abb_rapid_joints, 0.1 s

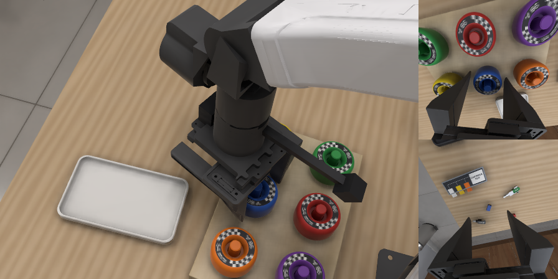R joints -1 24 75 80 86 0, 400 -292 120, 2 6 -100, 2 100 6, 75. L joints 28 3 121 57 90 1, 257 194 38, -2 0 -100, 46 89 -1, 69. Camera 274 470 593, 10 -51 -85, -96 -27 6
T_ROB_R: MoveAbsJ [-0.6,24.2,75.2,79.6,86.4,0.4], vmax, fine, tool0;
T_ROB_R: g_MoveTo 75.0;
T_ROB_L: MoveAbsJ [27.8,3.4,120.6,57.1,89.7,0.6], vmax, fine, tool0;
T_ROB_L: g_MoveTo 69.0;

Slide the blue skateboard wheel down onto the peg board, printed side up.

T_ROB_L: MoveAbsJ [27.8,1.2,114.8,64.1,89.7,0.7], vmax, fine, tool0;
